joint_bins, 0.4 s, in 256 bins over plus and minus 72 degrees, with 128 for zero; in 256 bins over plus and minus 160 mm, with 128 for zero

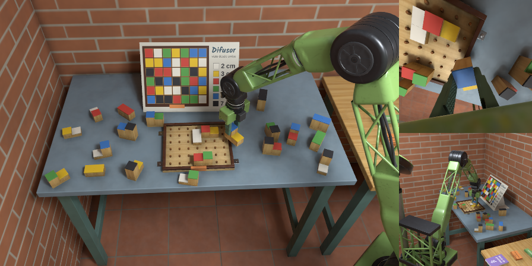R joints -2 30 108 0 42 4, 786 29 98, 0 0 -100, -2 -100 0, 34. Torso joints 541. Base. Camera 219 709 1074, 49 -44 -75, -66 -75 1

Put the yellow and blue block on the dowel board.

124 130 128 128 127 184 0 128 128 128 128
